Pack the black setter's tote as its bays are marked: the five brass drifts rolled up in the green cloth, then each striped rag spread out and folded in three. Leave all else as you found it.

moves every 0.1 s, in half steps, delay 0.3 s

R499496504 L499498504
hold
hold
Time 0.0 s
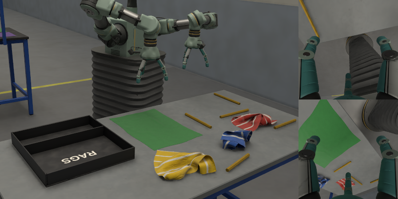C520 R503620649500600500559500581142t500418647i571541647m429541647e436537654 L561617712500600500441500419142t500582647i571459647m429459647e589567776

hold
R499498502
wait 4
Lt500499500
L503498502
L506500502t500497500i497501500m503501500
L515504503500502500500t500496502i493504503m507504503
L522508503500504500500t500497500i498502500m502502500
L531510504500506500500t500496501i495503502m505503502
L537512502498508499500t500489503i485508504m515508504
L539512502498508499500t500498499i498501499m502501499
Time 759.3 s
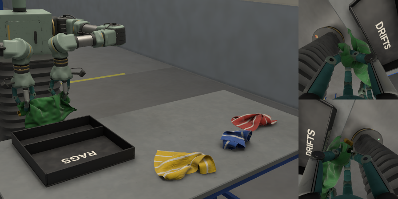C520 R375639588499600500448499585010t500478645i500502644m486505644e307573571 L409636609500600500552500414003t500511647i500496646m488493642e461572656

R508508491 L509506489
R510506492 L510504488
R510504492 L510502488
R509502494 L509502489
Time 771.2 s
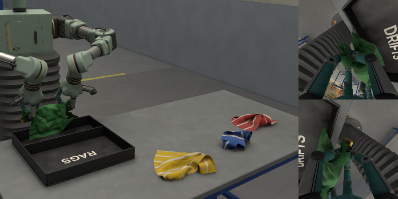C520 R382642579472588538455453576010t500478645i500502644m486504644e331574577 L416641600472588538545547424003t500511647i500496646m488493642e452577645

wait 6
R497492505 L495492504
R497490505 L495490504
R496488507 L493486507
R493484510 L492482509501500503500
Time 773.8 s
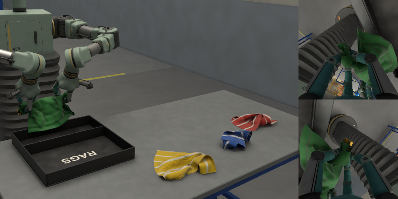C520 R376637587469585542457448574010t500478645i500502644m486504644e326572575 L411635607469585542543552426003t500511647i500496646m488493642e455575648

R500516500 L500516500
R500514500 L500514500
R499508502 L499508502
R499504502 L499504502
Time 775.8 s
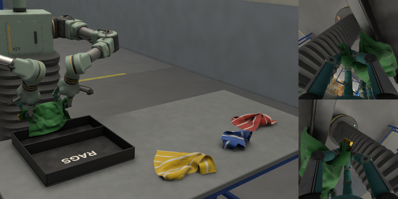C520 R376643587469585543457448574010t500478645i500502644m486504644e327576575 L411641607468585542543553427003t500511647i500496646m488493642e454579648

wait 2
R498494503 L497494505
R497492505 L496492507
R495490508 L495490508
R492488509 L493488510
R490486512 L491486513
R489484514500500500500 L490484515
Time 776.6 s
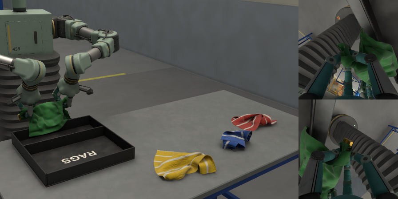C520 R376643587469585543457448574010t500478645i500502644m486504644e326576575 L411641607468585542543553427003t500511647i500496646m488493642e454579648

R487482516 L489482517501500498500
R487482516 L489482517
R487482516 L488482518
R487484516 L488484518
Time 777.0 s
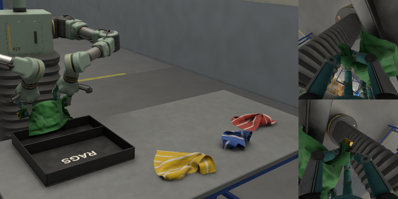C520 R375641588469585543457447574010t500478645i500502644m486504644e325575574 L410640609468585542543553427003t500511647i500496646m488493642e455578649

R486484517 L488486518
R486486517 L488488518
R485490519 L485490519
R485492519 L485492519
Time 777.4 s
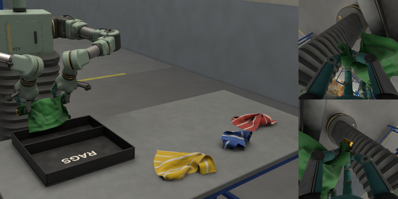C520 R373639591469585543457447573010t500478645i500502644m486504644e322574574 L408637612469585543543553427003t500511647i500496646m488493642e457578650

R486494517 L487494520
R489494517 L489494517
R492494512 L491494513
R493494510 L493494510
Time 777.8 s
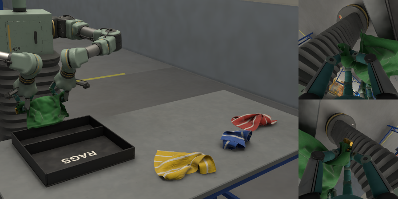C520 R371638593469585542457447573010t500478645i500502644m486504644e320574573 L406637614469585543543553427003t500511647i500496646m488493642e457578651

hold
hold
hold
hold
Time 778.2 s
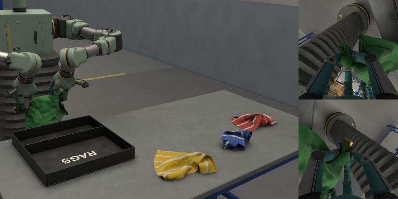C520 R370638595469585543457447573010t500478645i500502644m486504644e319574573 L405636616469585543543553427003t500511647i500496646m489493642e458578652

hold
hold
hold
hold
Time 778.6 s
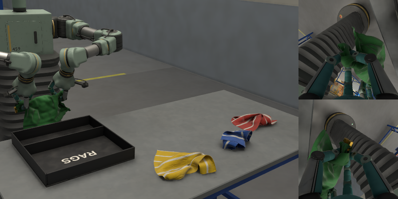C520 R370638595469585543457447573010t500478645i500502644m486504644e318574573 L405636616469585543543553427003t500511647i500496646m488493642e458578652

hold
hold
hold
hold
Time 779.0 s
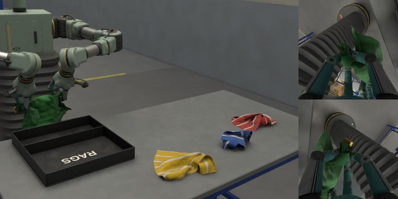C520 R370638596469585543457447573010t500478645i500502644m486504644e318574573 L405636616469585543543553427003t500511647i501496646m488493642e458578652

hold
hold
hold
hold
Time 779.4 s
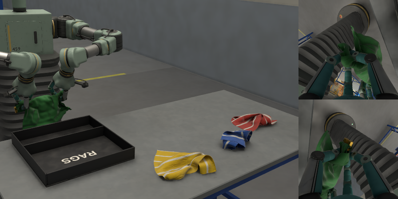C520 R370638595469585543457447573010t500478645i500502644m486504644e318574573 L405636616469585543543553427003t500511647i501496646m488493642e458578652

hold
hold
hold
hold
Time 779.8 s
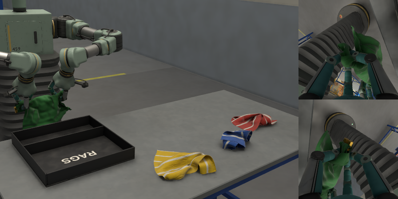C520 R370638595469585543457447573010t500478645i500502644m486504644e318574573 L405636616469585543543553427003t500511647i501496646m488493642e458578652

hold
hold
hold
hold
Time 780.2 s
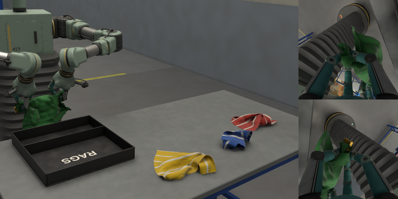C520 R370638595469585543457447573010t500478645i500502644m486504644e318574573 L405636616469585543543553427003t500511647i501496646m488493642e458578652

R500496500 L499496502
L500498500
R502498497 L502500497
R503500495 L505502496
R505502492 L507504493
R507502490 L508506491
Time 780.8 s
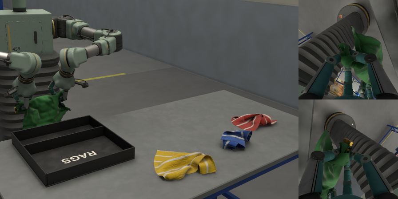C520 R370638595469585543457447573010t500478645i500502644m486504644e319574573 L405637616469585543543553427003t500511647i501496646m488493642e458578652

R508504488 L509506489
R508504488 L509506489
R508504488 L509506489
R508502488 L509506489
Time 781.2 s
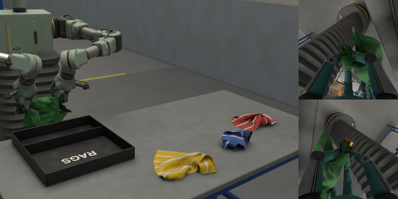C520 R371639594469585543457447573010t500478645i500502644m486504644e320575573 L406638614469585543543553427003t500511647i501496646m488493642e457579651

R508502488 L509506489
R509502487 L509506489
R509502487 L509504489
R509500487 L510504488
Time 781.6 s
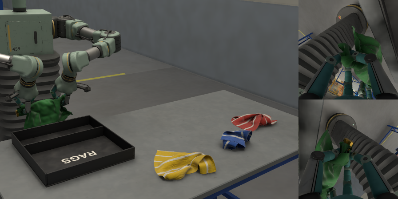C520 R373641591469585543457447573010t500478645i500502644m486504644e322575574 L408640612469585543543553427003t500511647i501496646m488493642e456579650

R510500488 L510502488
R511498486 L510500488
R510496485 L510498488
R510496485 L510498488
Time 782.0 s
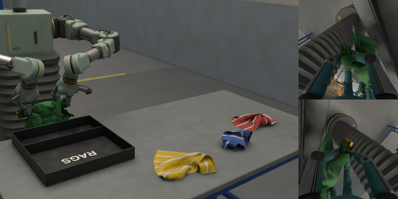C520 R374642589469585543457447573010t500478645i500502644m486504644e324575574 L410642609469585543543553427003t500511647i501496646m488493642e455580649

R510496485 L511496486
R510494485 L511496486
R510494485 L511494486
R510494485 L510494488
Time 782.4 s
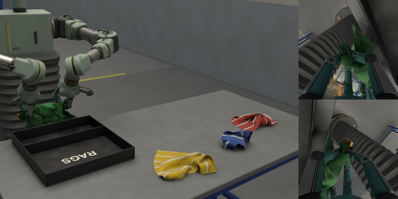C520 R376642586469585543457447573010t500478645i500502644m486504644e327575575 L412642607468585543543553427003t500511647i501496646m488493642e454579648

R510494485 L510494488
R509494487 L510496488
R509494487 L510496488
R510494488 L511496486
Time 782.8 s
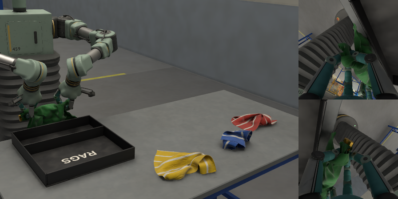C520 R378642583469585543457447573010t500478645i500502644m486504644e330575576 L414642604468585543543553427003t500511647i501496646m488493642e452579646

R511494486 L511494486
R510494485 L511494486
R510494485 L510494488
R509494487 L510494488
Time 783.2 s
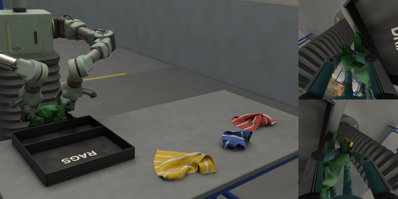C520 R380642581469585543457447573010t500478645i500502644m486504644e333575578 L416642601468585543543553427003t500511647i501496646m489493642e450578644

R509494487 L510494488
R509494487 L510494488
R509494487 L510496488
R509494487 L510496488
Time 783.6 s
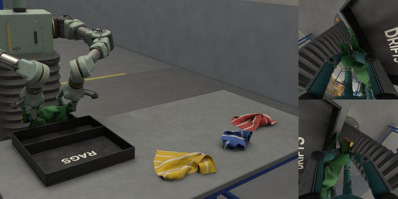C520 R383642578469585543457447573010t500478645i500502644m486504644e337575580 L418642598468585543543553427003t500511647i501496646m488493642e448577642

R509496487 L510496488
R509496487 L510494488
R508494488 L509494489
R505494492 L508494491
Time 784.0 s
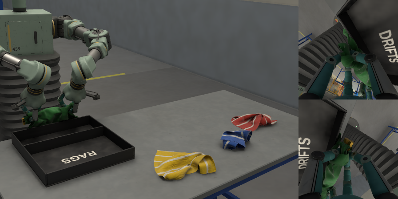C520 R385642575469585543457447573010t500478645i500502644m486504644e341575581 L420642596468585543543553427003t500511647i501496646m488493642e446577640

R503494495 L503494495
L501494498
hold
R495494504
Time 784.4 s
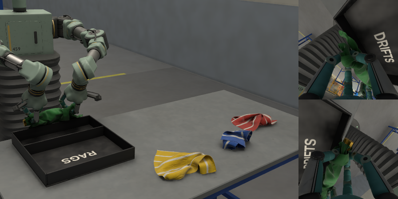C520 R387642572469585543457447573010t500478645i500502644m486504644e346576585 L422642593469585543543553427003t500511647i501496646m489493642e442577638

hold
hold
hold
hold
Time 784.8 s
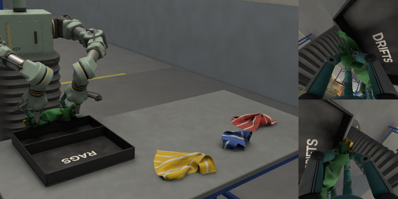C520 R387643572469585543457447573010t500478645i500502644m486504644e347577586 L422642592469585543543553427003t500511647i501496646m489493642e441577637

hold
hold
hold
L497496508
L496496509
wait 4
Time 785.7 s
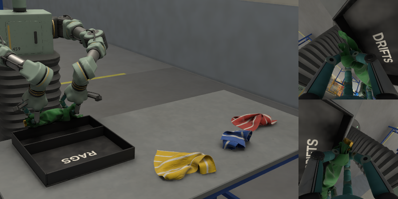C520 R387643572469585543457447573010t500478645i500502644m486504644e348577586 L422642593469585543543553427003t500511647i501496646m488493642e441577637

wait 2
R493496507 L497496505
R493498507 L497498505
L497500505
R494498506 L497500505
R494498506 L497500505
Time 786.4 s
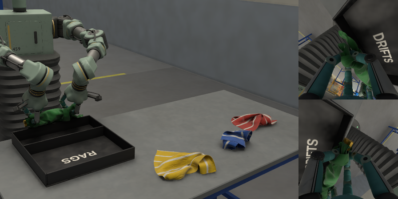C520 R387643572469585543457447573010t500478645i500502644m486504644e348577586 L422643593469585543543553427003t500511647i501496646m488493642e442577638

R493498507
R493498507 L498498506
R493498507 L498498506
L498500506
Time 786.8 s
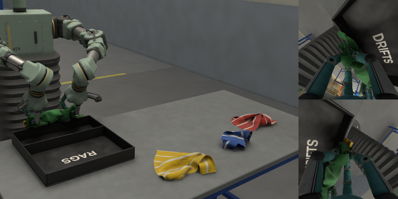C520 R387643572469585543457447573010t500478645i500502644m486504644e348577586 L422643593469585543543553427003t500511647i501496646m489493642e441578637

R494498506 L497500505
R494498506 L497500505
R493498507 L496500507
R493498507
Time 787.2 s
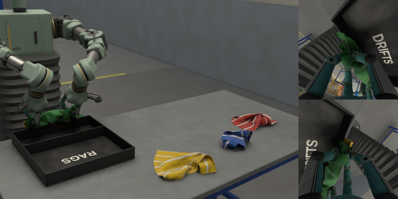C520 R387644572469585543457447573010t500478645i500502644m486504644e347578586 L422644593469585543543553427003t500511647i501496646m489493642e441578637

R493498507 L497498508
L498498506
R494498506 L498500506
R494498506 L497500505
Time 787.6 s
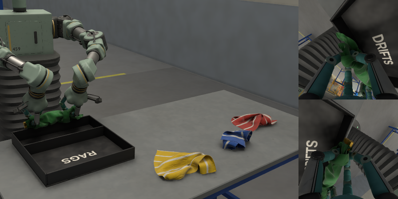C520 R387645572469585543457447573010t500478645i500502644m486504644e347578586 L422645593469585543543553427003t500511647i501496646m489493642e441579637

L497500505
R493498507 L497500505
R493498507
R493500507 L497500505
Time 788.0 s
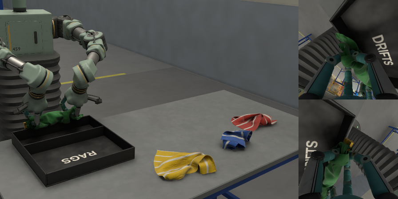C520 R387645572469585543457447573010t500478645i500502644m486504644e347578586 L422646593469585543543553427003t500511647i501496646m489493642e441579637

hold
R494500506 L497500505
R494492506 L497494505
hold
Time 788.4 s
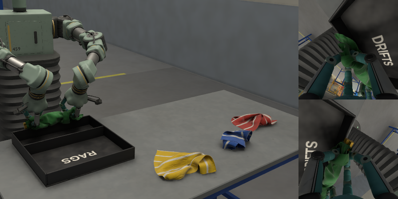C520 R387646572469585543457447573010t500478645i500502644m485504644e347579586 L422646593469585543543553427003t500510647i501496646m489493642e441580637

Li472520472m520512487
hold
hold
R496494507
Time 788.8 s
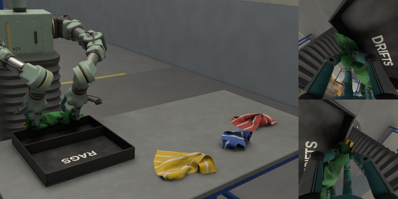C520 R387646572469585543457447573010t500478645i500502644m485504644e347579586 L422646592469585543543553427003t500510647i501496646m488493642e440580637

Lm520512486
hold
hold
hold
hold
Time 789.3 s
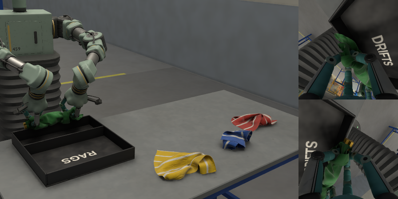C520 R387646572469585543457447573010t500478645i500502644m485504644e347579586 L422646592469585543543553427003t500510647i501496646m488493642e440580637

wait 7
R495494504 L498494506
L499494504
R496496502 L501494503498500499500
R497496501498500499500 L502494501
R498496499497500498500 L503496499497500498500
R500496500 L503496499
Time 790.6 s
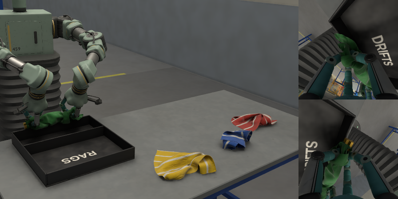C520 R387646572469585543457447573010t500478645i500502644m485504644e348579586 L422646592469585543543553427003t500510647i501496646m488493642e440580637

R498496499497500498500 L503496499497500498500
R498496499497500498500 L503496499498500496500
R498496499 L503496499496500495500
R498496499497502498500 L503496499
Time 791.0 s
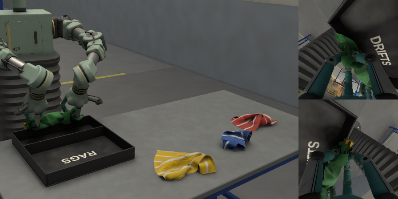C520 R388646571469585542457448574010t500478645i500502644m485504644e349579587 L423646592469586542543552426003t500510647i501496646m488493642e440580637

R497496501495502497500 L503498499495500497500
R497496501 L503498499
R497496501495500497500 L502498501497500498500
R497498501495500497500 L502498501497500498500
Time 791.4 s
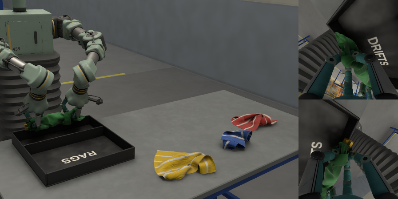C520 R389646570470586541456450574010t500478645i500502644m485504644e350580588 L424646590471587540544549425003t500510647i501496646m488493642e440579637

R497498501495500497500 L502498501495500497500
R497498501495502497500 L502500501
R497500501 L502500501498500496500
R496500502497500498500 L500502500498500496500
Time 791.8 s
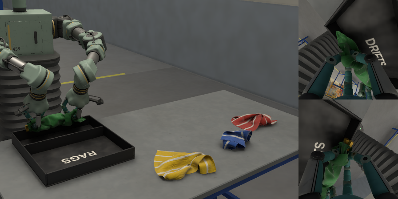C520 R389647569471588539455452575010t500478645i500502644m485504644e349580587 L425647589472588538545547424003t500510647i501496646m488493642e440579637

R496502502497500498500 L499502502
R495500504 L501502503497500498500
R495502504497502498500 L501502503497500498500
R495500504 L501502503
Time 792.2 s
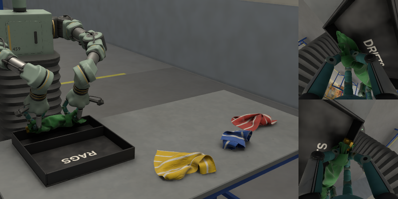C520 R390648568473589537455454577010t500478645i500502644m485504644e349580587 L425648588473589537545545423003t500510647i501496646m488493642e440580637

R495502504497500498500 L499502504
R496502502497500498500 L498502503498500496500
R495502504 L499502504
R495502504 L499502504
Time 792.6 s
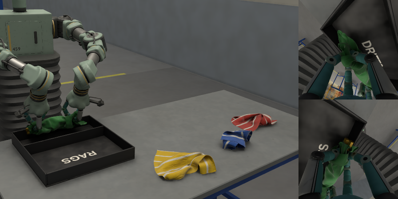C520 R390649567474590536454456577010t500478645i500502644m485504644e349580587 L426649588474590535546544423003t500510647i501496646m488493642e440580637

R494502506 L499502504498500499500
R494502506 L499502504
R494502506498502499500 L497502505
R494500506 L497504505
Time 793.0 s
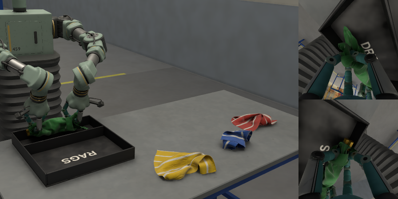C520 R391651567474590535454457578010t500478645i500502644m485504644e349581587 L426651587475591534547542422003t500510647i501496646m488493642e440581637

R494500506 L497504505
R494502506498500499500 L497504505
R494502506 L498502506498500499500
R494502506498500499500 L498502506
